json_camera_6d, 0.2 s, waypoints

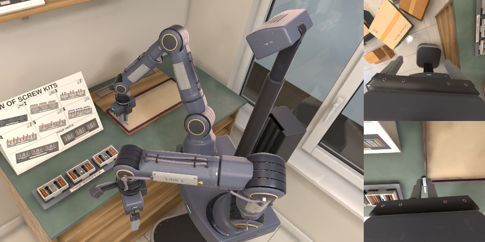R -278 -5 1433, -12 69 71, 67 -48 57, 14. L -153 254 874, -13 69 71, -35 -70 62, 110. Base. Camera 1135, 13 -69 -71
{"right": {"position": [-0.278, -0.005, 1.433], "rotation": [-0.735, -0.545, 0.403, 0.667, -0.476, 0.573], "gripper": 0.014}, "left": {"position": [-0.153, 0.254, 0.874], "rotation": [-0.930, 0.165, -0.330, -0.345, -0.702, 0.623], "gripper": 0.110}, "base": [0.000, 0.000, 0.000]}

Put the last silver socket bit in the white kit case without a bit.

{"right": {"position": [-0.314, 0.022, 1.400], "rotation": [-0.729, -0.554, 0.403, 0.672, -0.465, 0.576], "gripper": 0.011}, "left": {"position": [-0.153, 0.254, 0.874], "rotation": [-0.930, 0.164, -0.330, -0.345, -0.703, 0.622], "gripper": 0.110}, "base": [0.000, 0.000, 0.000]}
